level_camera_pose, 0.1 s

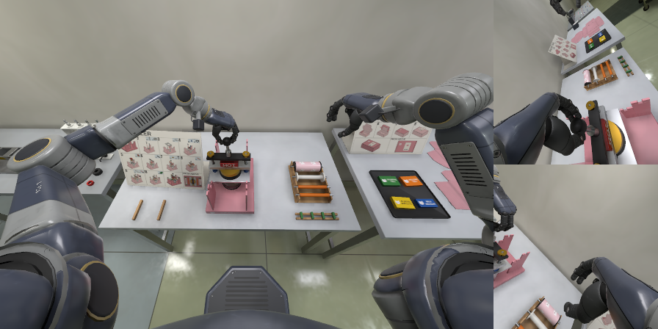R 270 317 394, -7 97 25, -25 -26 93, 43, tips 14 18 125, 24 75 125, 6 76 125, -10 40 66, -21 39 60. L -78 442 460, -1 100 3, -94 0 -35, 23, tips 16 -28 124, 23 -66 125, 6 -66 125, -10 -43 56, -22 -42 51. Base. Head 0 52. Camera 1510, 0 79 61, 100 0 0
R568579348493597525475474593043t500500500i500500500m500500500r500500500l500500500 L480611365499600503406500465023t500500500i500500500m500500500r500500500l500500500 B500500500 E500500

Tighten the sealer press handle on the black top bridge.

R567579348493597525475474593043i500501500 L480610365499600503402500482008t500472489i498514495m500514494r500501500l501500500 E499500
